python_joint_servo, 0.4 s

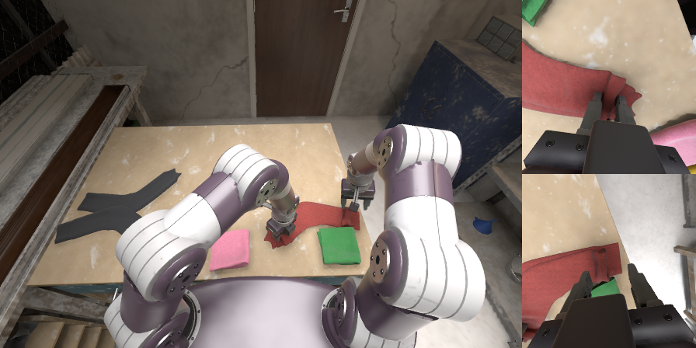R joints 14 12 52 83 -24 32 18, 414 -327 911, -1 -22 -98, -20 -95 22, 60. L joints -43 31 41 86 0 22 -94, 339 -67 836, 0 0 -100, -69 73 0, 25. Torso joints 724. Base. Head 0 52. Camera 17 -1 1593, 62 0 -79, 0 -100 0
right.servo_j([0.243, 0.213, 0.908, 1.457, -0.422, 0.556, 0.320])
right.gripper.move(0.060)
left.servo_j([-0.742, 0.544, 0.719, 1.492, 0.003, 0.389, -1.647])
left.gripper.move(0.025)
torso.move(0.724)
base.move(0.000, 0.000, 0.000)
head.move(-0.001, 0.906)

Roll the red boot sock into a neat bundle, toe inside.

right.servo_j([0.244, 0.213, 0.907, 1.456, -0.421, 0.557, 0.319])
left.servo_j([-0.742, 0.556, 0.715, 1.481, 0.004, 0.393, -1.648])
left.gripper.move(0.022)
